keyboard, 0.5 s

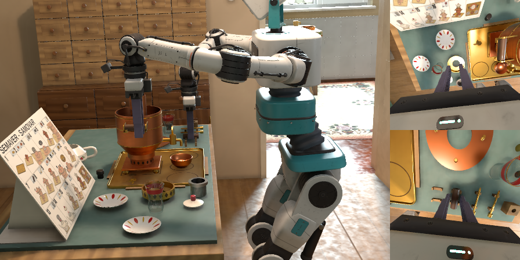R -44 636 2120, 0 100 0, 0 0 100, 32. L -185 450 1549, 0 100 0, 1 0 100, 26. Base. Camera 675, -1 28 96, 100 4 0

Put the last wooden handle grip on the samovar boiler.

R> a1 r12 s1 x20
